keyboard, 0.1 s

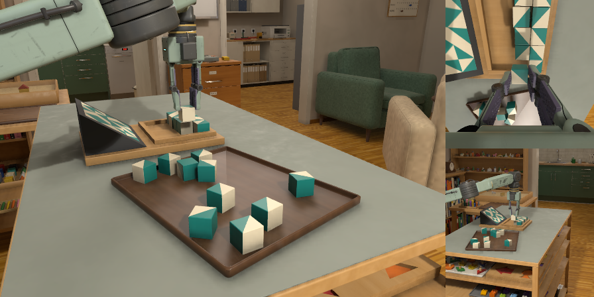R -90 164 818, 0 100 0, 91 0 41, 31. Base. Camera 272, -1 33 94, 100 2 0

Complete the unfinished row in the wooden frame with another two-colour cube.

> f2 x4
